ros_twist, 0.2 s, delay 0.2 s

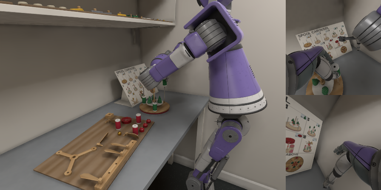R 490 -400 172, 27 -32 -91, 59 -69 42, 96, tips 15 -12 123, 21 106 124, 4 106 125, -13 107 122. L 388 -164 203, -6 -38 -92, -99 15 0, 13, tips 17 -26 124, 16 -63 126, 7 -45 63, -10 -43 56. Base. Camera -135 899 501, 53 -78 -33, -84 -54 -4

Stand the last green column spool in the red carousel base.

right_twist: {linear: {x: 0.000, y: 0.000, z: 0.000}, angular: {x: 0.00, y: 0.00, z: 0.00}}
right_gripper: {position: 0.096}
right_thumb: {thumb_x: 0.000, thumb_y: 0.000, thumb_z: 0.000}
right_index: {index_x: 0.000, index_y: 0.000, index_z: 0.000}
right_middle: {middle_x: 0.000, middle_y: 0.000, middle_z: 0.000}
right_ring: {ring_x: 0.000, ring_y: 0.000, ring_z: 0.000}
left_twist: {linear: {x: -0.004, y: 0.001, z: -0.011}, angular: {x: 0.06, y: -0.11, z: 0.00}}
left_gripper: {position: 0.000}
left_thumb: {thumb_x: 0.000, thumb_y: 0.000, thumb_z: 0.000}
left_index: {index_x: 0.000, index_y: 0.000, index_z: 0.000}
left_middle: {middle_x: 0.000, middle_y: 0.000, middle_z: 0.000}
left_ring: {ring_x: 0.000, ring_y: 0.000, ring_z: 0.000}
cmd_vel: {linear: {x: 0.000, y: 0.000}, angular: {z: 0.00}}
